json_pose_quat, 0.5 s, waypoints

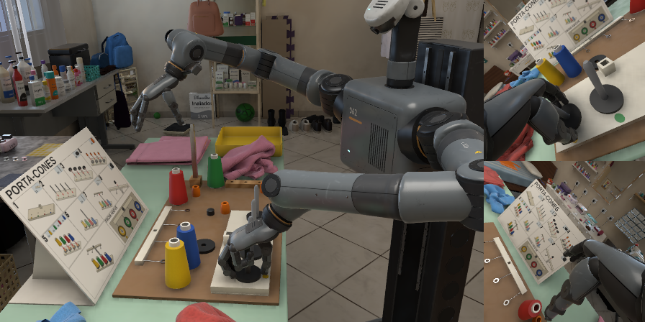R 599 -297 272, 0 0 -100, 100 0 0, 96, tips 17 -13 122, 29 106 123, 6 107 125, -18 107 121. L 495 125 47, 0 -2 -100, -95 32 -1, 52, tips 16 -11 124, 26 -79 125, 6 -79 125, -13 -42 59. Camera 749 888 623, -29 -88 -37, -95 32 -3
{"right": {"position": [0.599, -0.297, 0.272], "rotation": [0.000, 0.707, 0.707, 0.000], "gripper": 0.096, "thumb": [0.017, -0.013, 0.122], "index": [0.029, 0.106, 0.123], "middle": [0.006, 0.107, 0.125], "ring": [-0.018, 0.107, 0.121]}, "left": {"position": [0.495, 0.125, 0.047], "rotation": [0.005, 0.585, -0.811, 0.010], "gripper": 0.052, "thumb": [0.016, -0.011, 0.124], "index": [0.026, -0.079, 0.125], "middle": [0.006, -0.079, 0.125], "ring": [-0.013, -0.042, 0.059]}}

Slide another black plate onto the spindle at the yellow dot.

{"right": {"position": [0.601, -0.296, 0.272], "rotation": [0.000, 0.708, 0.706, 0.000]}, "left": {"position": [0.495, 0.125, 0.053], "rotation": [0.004, 0.585, -0.811, 0.007], "gripper": 0.059, "thumb": [0.016, -0.008, 0.124], "index": [0.027, -0.083, 0.125], "middle": [0.006, -0.083, 0.125], "ring": [-0.013, -0.041, 0.062]}}
